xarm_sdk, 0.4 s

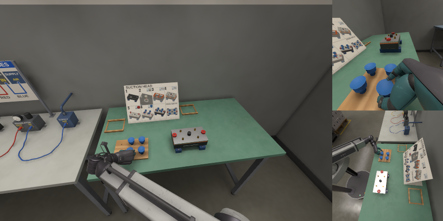R 530 339 901, 71 -3 -71, -4 -100 0, 18, tips 15 19 122, 15 68 123, 7 35 84, -8 31 76, -18 32 68. Base. Camera 38 165 1612, 77 -7 -63, -9 -100 0
arm.set_servo_cartesian([530.1, 338.9, 900.9, -179.7, -45.1, -2.6])
arm.set_gripper_position(166)
arm.move_thumb(15.3, 18.7, 121.7)
arm.move_index(15.3, 68.4, 122.9)
arm.move_middle(6.5, 35.4, 84.1)
arm.move_ring(-8.4, 30.6, 76.5)
arm.move_little(-17.7, 31.6, 68.5)
base.move(0.0, 0.0, 0.0)

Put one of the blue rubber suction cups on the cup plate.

arm.set_servo_cartesian([529.9, 338.5, 928.7, -179.7, -45.1, -2.6])
arm.set_gripper_position(146)
arm.move_thumb(15.3, 20.4, 121.5)
arm.move_index(15.4, 67.2, 122.9)
arm.move_middle(6.5, 35.5, 83.9)
arm.move_ring(-8.5, 30.3, 75.6)
arm.move_little(-17.1, 31.9, 69.0)
